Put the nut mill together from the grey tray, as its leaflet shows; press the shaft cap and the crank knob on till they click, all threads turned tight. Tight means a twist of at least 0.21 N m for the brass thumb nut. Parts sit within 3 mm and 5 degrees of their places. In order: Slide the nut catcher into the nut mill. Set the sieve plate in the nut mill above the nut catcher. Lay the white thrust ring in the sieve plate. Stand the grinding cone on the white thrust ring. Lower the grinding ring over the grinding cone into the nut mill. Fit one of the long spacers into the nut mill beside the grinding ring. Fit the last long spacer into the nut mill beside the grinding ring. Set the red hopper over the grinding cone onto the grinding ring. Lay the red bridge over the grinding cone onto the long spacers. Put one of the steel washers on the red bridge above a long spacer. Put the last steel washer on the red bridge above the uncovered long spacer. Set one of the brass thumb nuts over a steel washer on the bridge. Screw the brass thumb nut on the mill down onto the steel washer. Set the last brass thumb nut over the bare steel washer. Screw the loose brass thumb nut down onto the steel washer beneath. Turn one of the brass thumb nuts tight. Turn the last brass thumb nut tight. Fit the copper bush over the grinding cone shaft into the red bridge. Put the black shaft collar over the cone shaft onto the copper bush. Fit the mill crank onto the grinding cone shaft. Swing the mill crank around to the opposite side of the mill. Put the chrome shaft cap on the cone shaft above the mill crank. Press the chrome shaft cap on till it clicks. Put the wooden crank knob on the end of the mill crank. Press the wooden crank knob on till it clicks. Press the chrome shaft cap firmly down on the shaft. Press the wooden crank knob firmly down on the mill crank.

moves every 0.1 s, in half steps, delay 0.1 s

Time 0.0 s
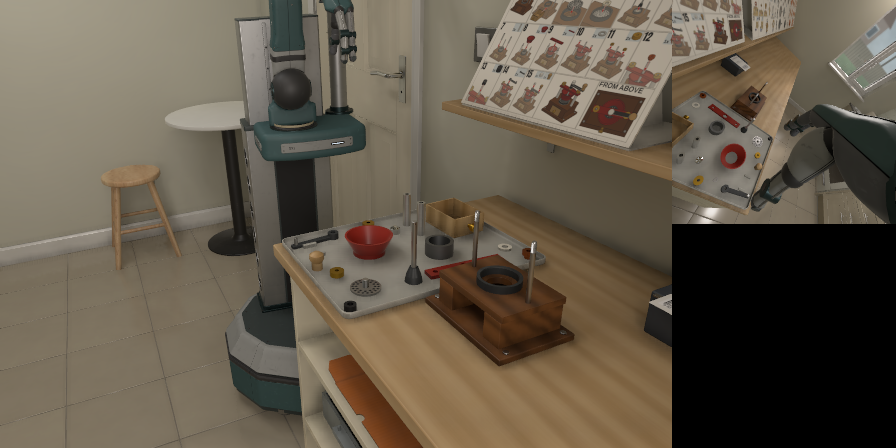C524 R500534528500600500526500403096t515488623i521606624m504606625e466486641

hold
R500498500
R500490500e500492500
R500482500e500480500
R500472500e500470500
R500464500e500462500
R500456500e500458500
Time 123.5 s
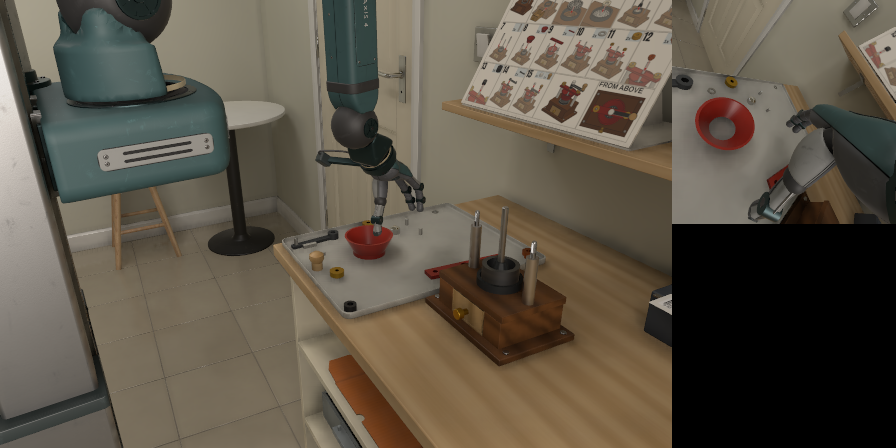C524 R520610493511599494556499583096t515480619i521612620m504613621e495469461

R460534542497482499500t500505502i500497502m500498501
R472522529499488498500t500499500i500501500m500501500
R484510516
R493504505500498500500
R498500501
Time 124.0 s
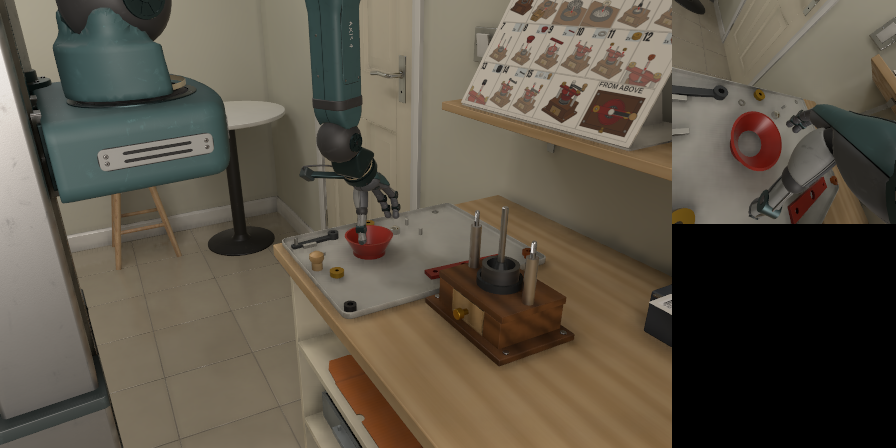C524 R515615498512599494549499587096t515480619i522613620m504614621e492475467

hold
hold
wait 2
R490508519500494500500
R479518537500490500500
R476528540500490500500
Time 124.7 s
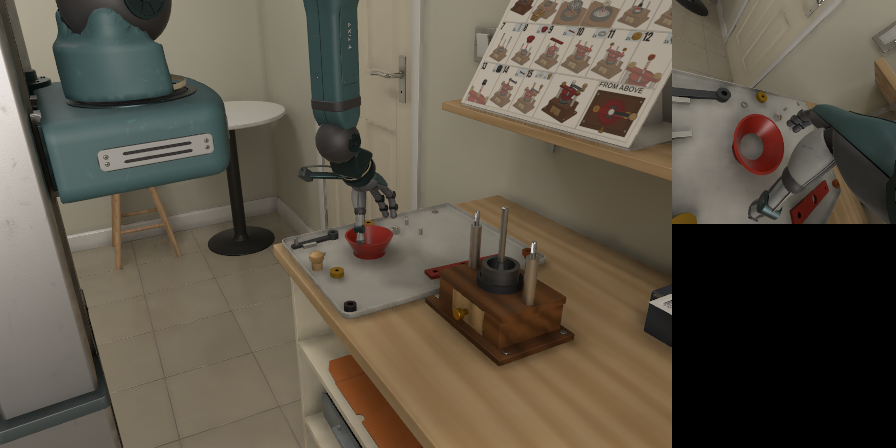C524 R513616502513599495546499589096t515480619i522613620m504614621e490476469

R479532531500492500500
R487528517
R496522506
R498514501
hold
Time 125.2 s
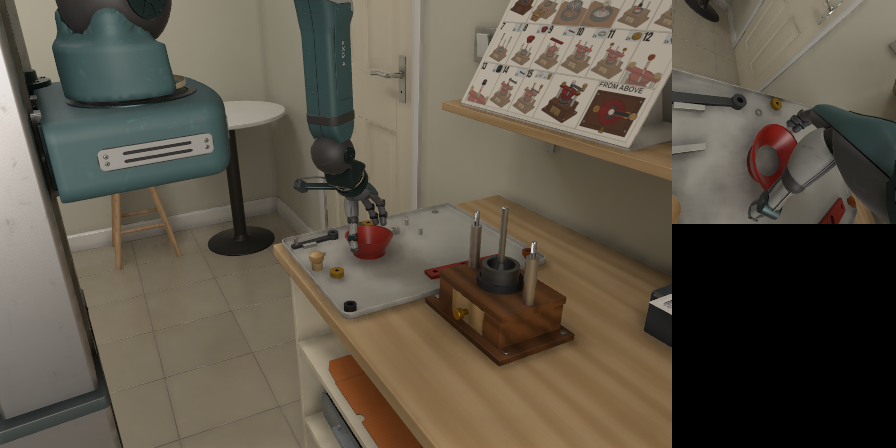C524 R510623506513599495543499590096t515480619i522613620m504614621e488483472

hold
Rt500505503i500496503m500495503
Rt500506503
Rt500506503i500494503m500495503
Rt500505502i500492503m500495502
Rt500504502m500495502
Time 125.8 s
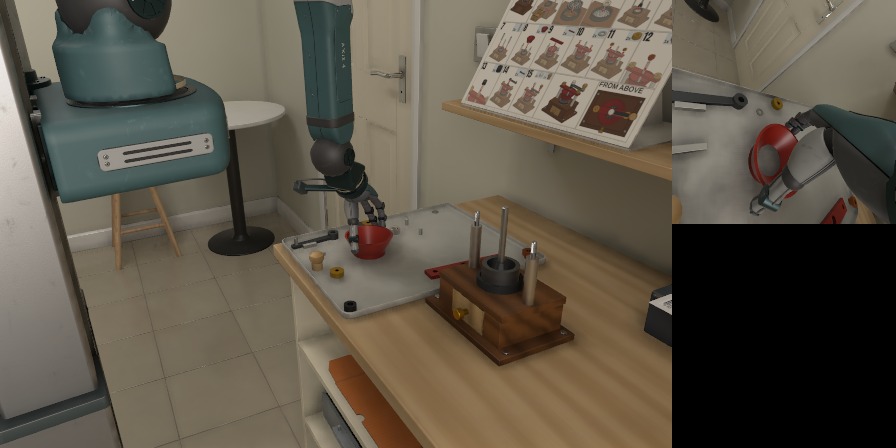C524 R510623506513599495543499590096t515486622i521607623m504608625e488483472

Rt500504502m500495501
Rt500504501m500495500
Rt500499500i500492501m500496500
Rm500495500
Ri500498501m500495500
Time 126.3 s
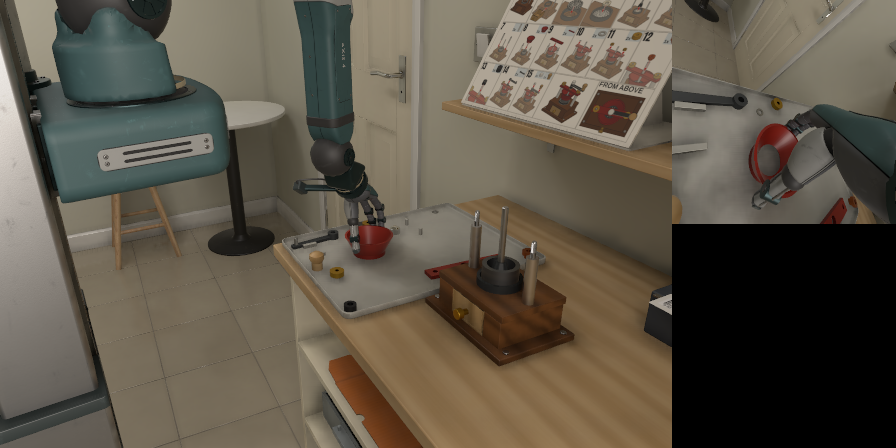C524 R510623506513599495543499590096t515487623i522599625m504601625e488483472

Rm500495500
Rm500495500
Rt501502501m499500500
Rt500508502i499495501m500499500
Rt500515504i499491502m500497500
Rt500518504i499489502m501495500
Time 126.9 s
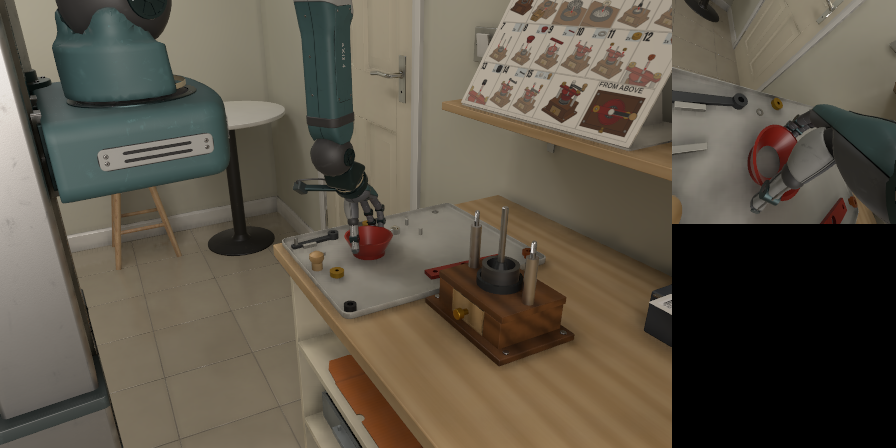C524 R510623506513599495543499590095t515488623i521600626m504597625e488483472

Rm500494500
Rt500517504i500487501m500492500
hold
R500500500i500489501
hold
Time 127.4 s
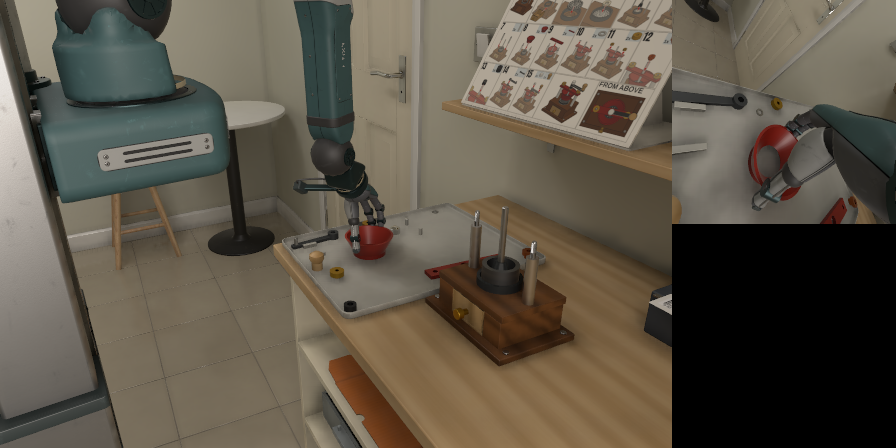C524 R510623506513599495543499590093t514489623i522597626m504596625e488483472

hold
R500494500
R500488500
R501476502
R502460499
R507436491500502500500t501517503i499491500m500493499
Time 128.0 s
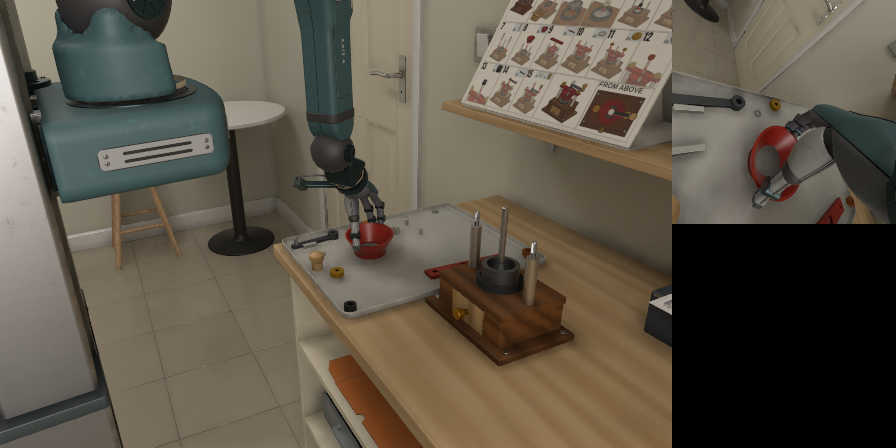C524 R510618506513599495543499590073t515501627i521589627m504591625e488478471

R515418478500506500500t501509501i500494500m500496500
R533416455500514500500t500506500m500497500
R551426433500520500500t500505499i500496499m500496500
R555444432500520500500t499488497i500502499m500495500
R532470459t500488497i500500499m500495500
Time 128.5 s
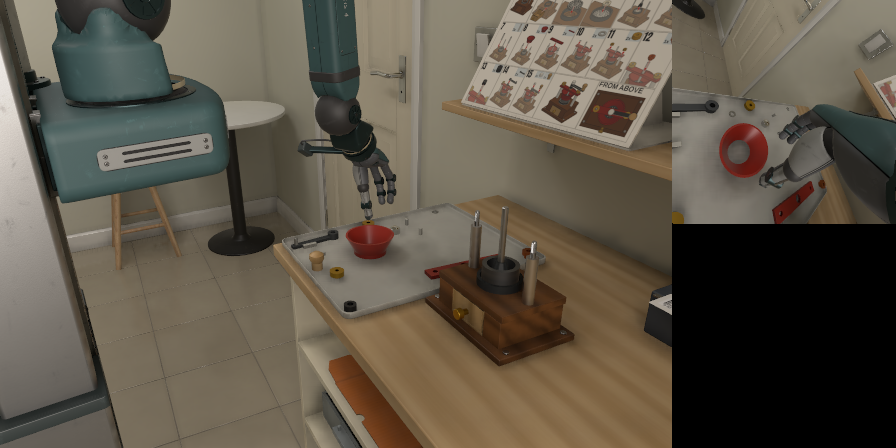C524 R519599494512599494554498584058t515510626i521583626m504584625e490460459

R512492485t500491498i500496499m500495500
Rt500500499i500496500m500495500
Rt500504500i500495500m500495500
R500500500t500505500i500495500m500495500
Rt500505500i500495500m500495500
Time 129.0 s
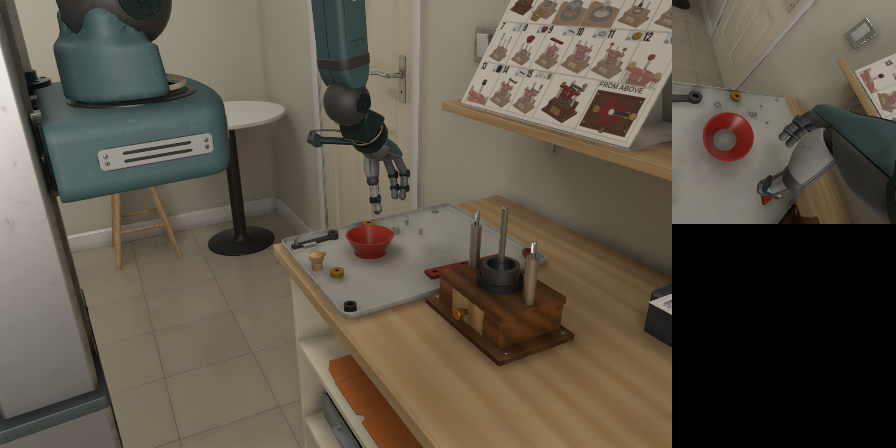C524 R520598492512599494555499584059t515503625i521579625m504578625e490459458

Rt500505500i500495500m500495500
Rt500505500i500495500m500495500
Rt500505500i500495500m500495500
Rt500505500i500495500m500495500
Rt500506500i500495500m500495500
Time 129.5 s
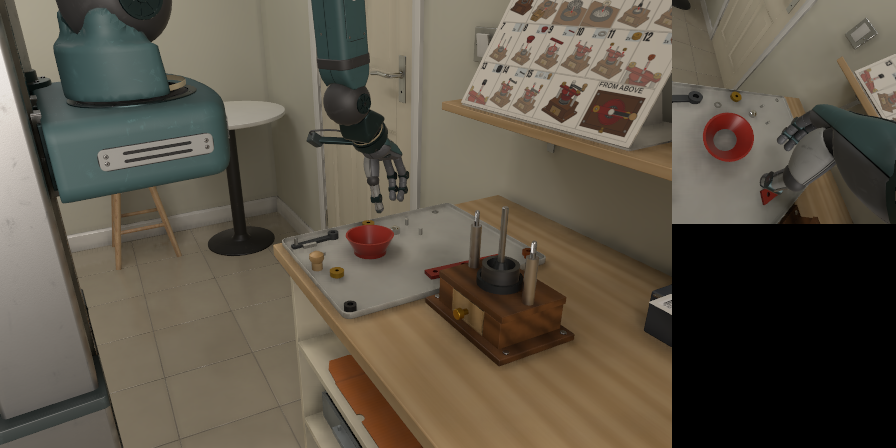C524 R520598492512599494555498584044t515511625i521571625m504570625e490459458

Rt500506500i500495500m500495500
Rt500506500i500495500m500495500
Rt500506500i500495500m500495500
R496504501t500498500i500513500m500514500
R488526513500496500500t500485500i500526500m500528500
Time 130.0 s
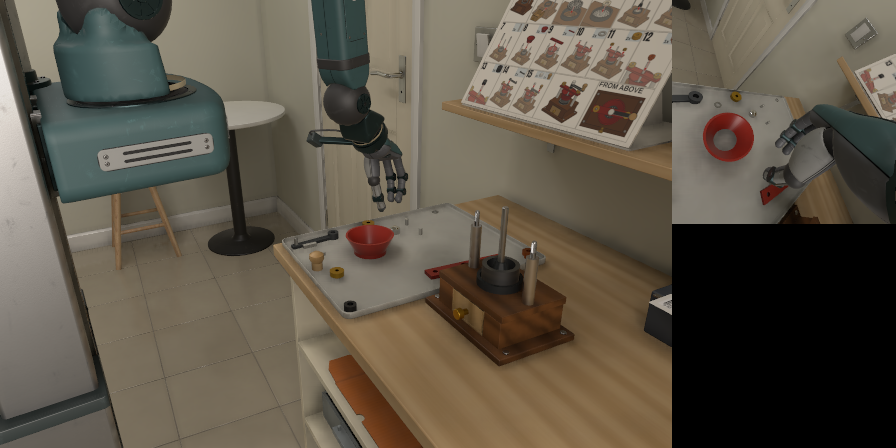C524 R520598493512599494554498584031t515519625i521566626m504565625e490459458

R479550524500492500500t500473500i500536500m500536500
R478566529500492500500t500468496i500537494m500537496
R479564524500492500500t500475493i500524493
R486550515i500511495m500514496
R492534507i500505497
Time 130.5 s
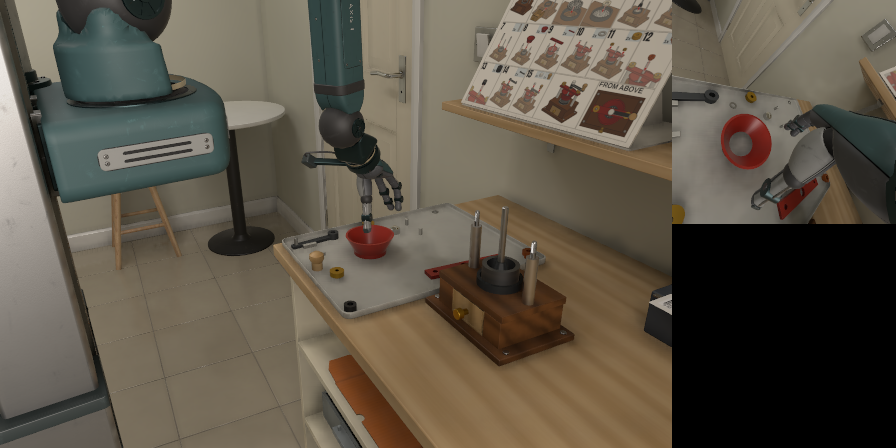C524 R516611498512599494549499587096t515484621i521609623m504611622e491472466

R497516503i500504497
Rt497499500i500504497
Ri500504497
Rt501500500i500504497
R500500500i501504497
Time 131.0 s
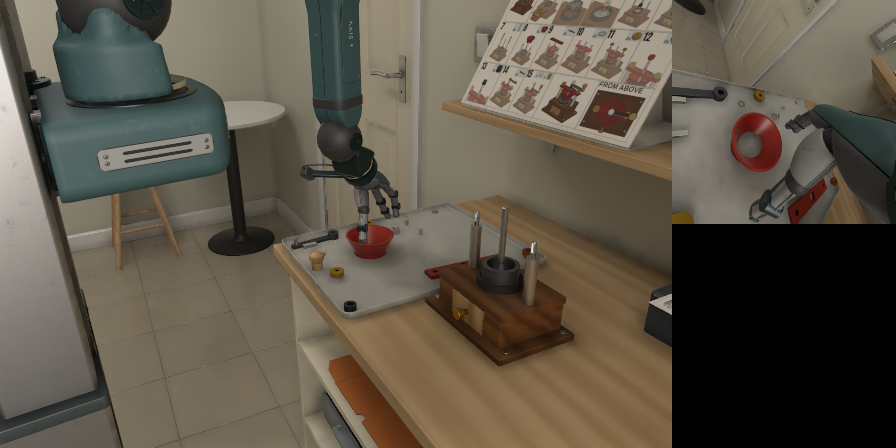C524 R515614499512599495549499587096t513480619i521609623m504614621e491474467

Ri501504497
Ri501504497
Ri500504497
Ri500504497
Ri500504497
R497502503500498500500i500504497
R488510519500494500500i500504497
R478520535500492500500i500504497
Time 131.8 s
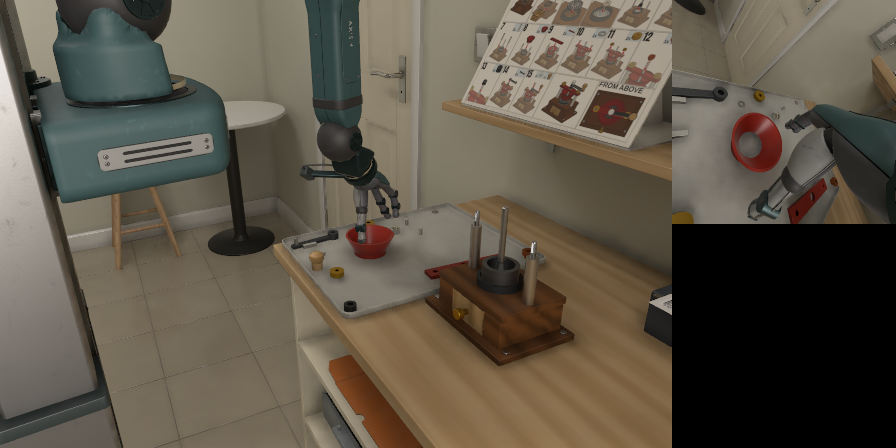C524 R515615499513599495548499588096t516480619i521609623m504614621e491475468

R479528537500492500500i500504497
R482532528500492500500i500504497
R491530516i500504497
R496522506i501504497
R498512501i501504497
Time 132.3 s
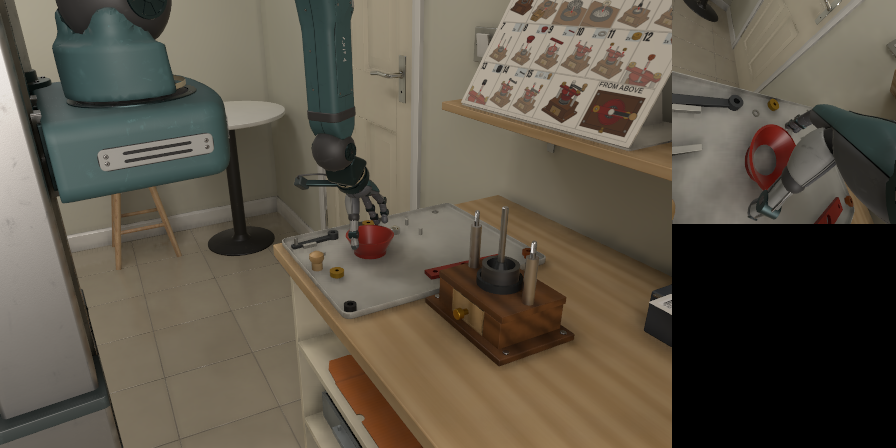C524 R511622506513599495543499590096t516480619i521609623m504614621e489483472

Ri501504497
Ri500504497
Rt500506503i500492503m500494503
hold
Ri500494502
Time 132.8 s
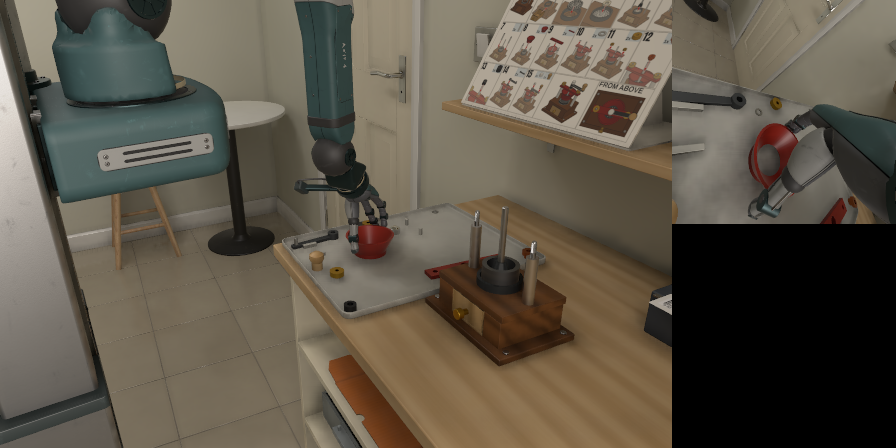C524 R511623506513599495543499590096t515485621i521603625m504609624e489483472

Rt500504502i500501500m500495502
Rm500495501
Rt500503501
Rt500504501m500495500
Rt500499499m500495500
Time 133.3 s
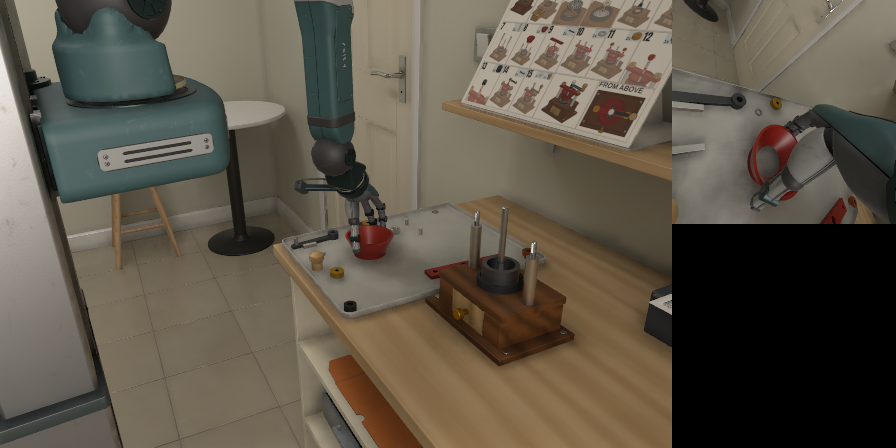C524 R510623506513599495543499590096t516488623i521603625m504603625e489483472

Rm500495500
Rm500495500
Rt500498499m500495500
Rm500495500
Rt500502501i500498501m500499501
Rt500510503i500493502m500497500
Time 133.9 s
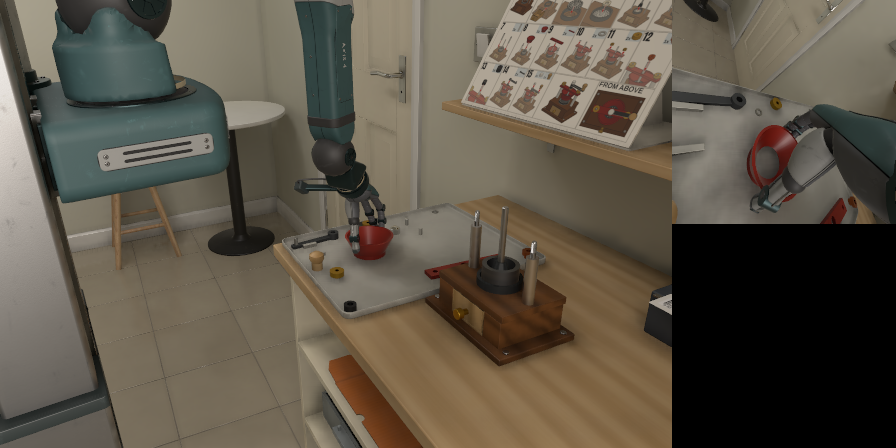C524 R511623506513599495543499590096t515486622i521602625m504596626e489483472

Rt500519504i500488503m500495500
Rt500520504i500488503m500493500
Rt500520504i499487502m500487499
Rt500523505i499484501
hold
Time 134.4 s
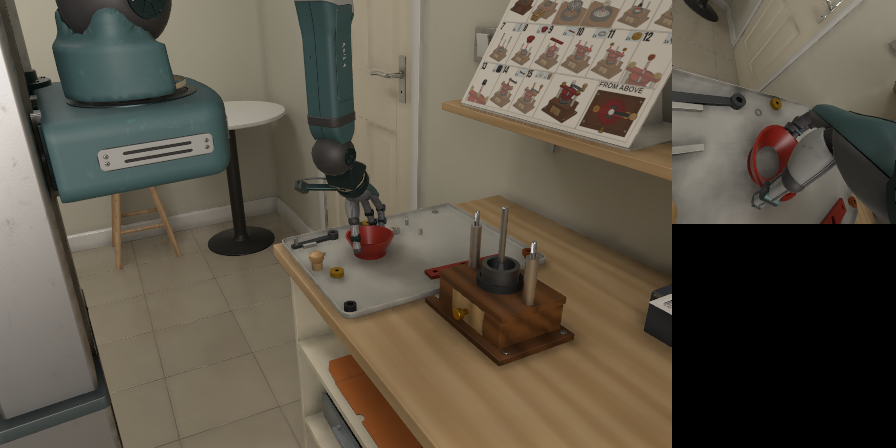C524 R511623506513599495543499590092t515488623i521595627m504594625e489483472

Ri500488501
hold
Ri500491501m501490500
R500496500
R500488500
R501476502
